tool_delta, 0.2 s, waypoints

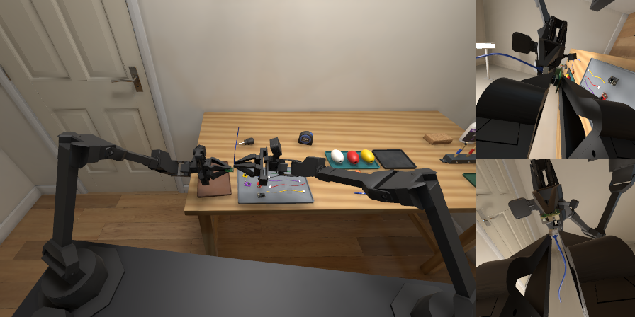R -3 519 556, -100 -2 7, -8 4 -100, 11. L -35 544 562, 99 -7 -7, 7 100 0, 9. Camera 714, 0 66 75, 100 0 0

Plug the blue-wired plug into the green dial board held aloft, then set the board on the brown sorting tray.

R500500500500500500495 L500500500500500500496
